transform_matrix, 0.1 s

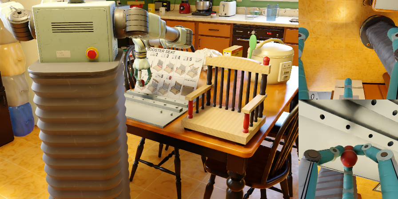R 514 -212 134, 1 0 -100, -68 -73 -1, 20, tips 0 -16 146, 16 10 145, -15 9 146. L 511 254 464, 0 0 -100, 0 -100 0, 142, tips 0 82 147, 71 -41 147, -71 -41 147. Base. Camera -1219 -295 712, 93 2 -36, 2 -100 -2
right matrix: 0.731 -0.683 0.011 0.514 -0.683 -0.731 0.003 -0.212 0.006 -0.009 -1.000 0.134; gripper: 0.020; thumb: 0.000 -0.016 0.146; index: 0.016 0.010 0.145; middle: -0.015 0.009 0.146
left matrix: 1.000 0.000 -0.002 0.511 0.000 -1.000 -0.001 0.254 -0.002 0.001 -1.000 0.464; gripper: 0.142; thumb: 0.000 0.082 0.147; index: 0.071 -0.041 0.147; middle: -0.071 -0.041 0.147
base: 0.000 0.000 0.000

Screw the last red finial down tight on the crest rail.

right matrix: 0.861 -0.508 -0.003 0.489 -0.508 -0.861 0.002 -0.276 -0.004 0.000 -1.000 0.181; gripper: 0.005; thumb: 0.000 -0.002 0.139; index: 0.000 0.000 0.136; middle: 0.002 -0.002 0.135
left matrix: 1.000 0.000 -0.002 0.511 0.000 -1.000 0.001 0.255 -0.002 -0.001 -1.000 0.464
